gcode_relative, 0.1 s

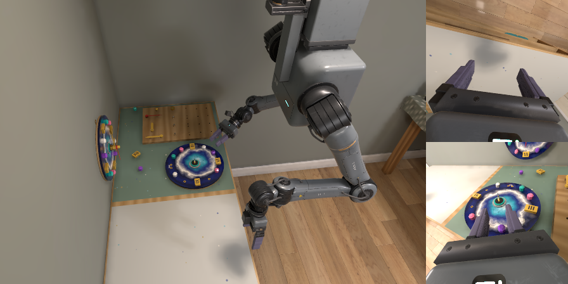R 293 -214 106, 80 49 -35, 52 -85 0, 37. L 246 348 171, 9 18 -98, -8 98 18, 94. Base. Camera 499 887 1233, -12 -69 -71, -99 15 3

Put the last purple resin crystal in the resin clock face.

M100 (base) 6.0 -3.2 0.0
